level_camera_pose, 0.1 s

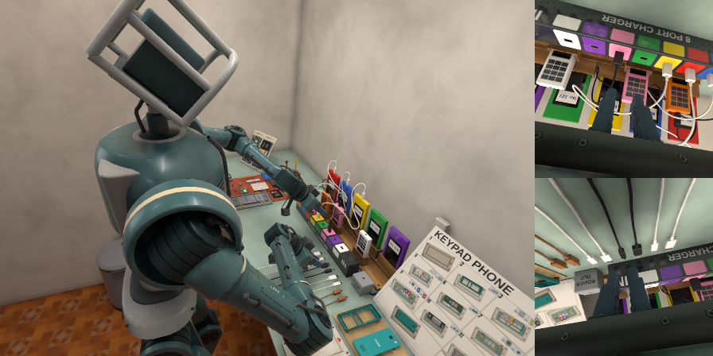R 184 718 686, 67 71 22, -31 1 95, 14. L 213 627 848, 67 71 22, -32 0 95, 22. Base. Camera 1584, 1 51 86, 100 -3 0
R546680422567571522469501595014 L553657462567571522468500595022 B500500500

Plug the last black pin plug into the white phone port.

R546682422567571522468501595014
